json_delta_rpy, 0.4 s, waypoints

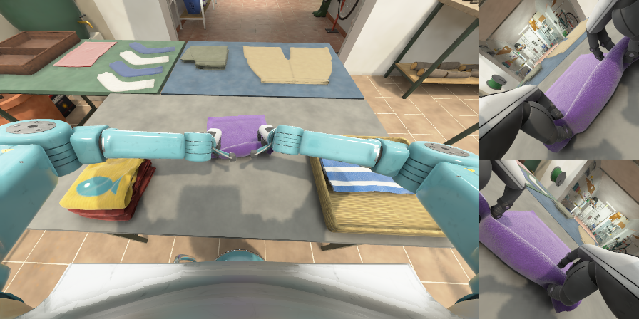R 541 -90 837, 12 1 -99, 98 14 12, 18, tips 17 33 123, 20 84 127, 3 49 126. L 522 85 838, 12 0 -99, -99 4 -12, 7, tips 15 -28 125, 17 -50 125, 5 -51 126. Base. Head 0 56. Camera 147 0 1330, 56 0 -83, 0 -100 0

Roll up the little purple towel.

{"right": {"position": {"x": 8.6, "y": -0.3, "z": 6.0}, "rotation": {"roll": -1.6, "pitch": 11.0, "yaw": -0.6}, "grip": 0.02, "thumb": {"thumb_x": 0.0, "thumb_y": 14.0, "thumb_z": -4.0}, "index": {"index_x": 0.0, "index_y": -2.1, "index_z": 0.1}, "middle": {"middle_x": 1.9, "middle_y": -7.7, "middle_z": -4.5}}, "left": {"position": {"x": 9.8, "y": 1.0, "z": 6.1}, "rotation": {"roll": 0.4, "pitch": 11.0, "yaw": 0.1}, "grip": 0.00, "thumb": {"thumb_x": 2.0, "thumb_y": -24.0, "thumb_z": -8.0}, "index": {"index_x": 2.9, "index_y": 15.0, "index_z": -6.3}, "middle": {"middle_x": 0.1, "middle_y": 6.4, "middle_z": -3.3}}, "base": {"forward": 0.0, "left": -0.2, "turn_left": 0.0}, "head": {"pan": 0.1, "tilt": -0.1}}
